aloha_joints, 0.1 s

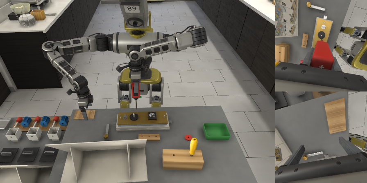R joints 99 68 -118 122 82 -71 -41, 353 -281 113, -1 0 -100, -100 -9 0, 110. L joints 122 17 -105 113 -63 74 3, 327 9 277, 0 -1 -100, -100 -9 0, 42. Torso joints 453. Base. Camera 1195 113 948, -78 -9 -62, -9 100 -3
[2.122, 0.298, -1.838, 1.973, -1.106, 1.288, 0.057, 0.38, 1.724, 1.181, -2.063, 2.121, 1.439, -1.244, -0.710, 1.00, 0.453, 0.000, 0.000, 0.000]

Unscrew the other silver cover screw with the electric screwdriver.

[2.090, 0.131, -1.818, 1.819, -1.099, 1.283, 0.077, 0.29, 1.719, 1.179, -2.065, 2.119, 1.434, -1.238, -0.709, 1.00, 0.455, 0.000, 0.000, 0.000]
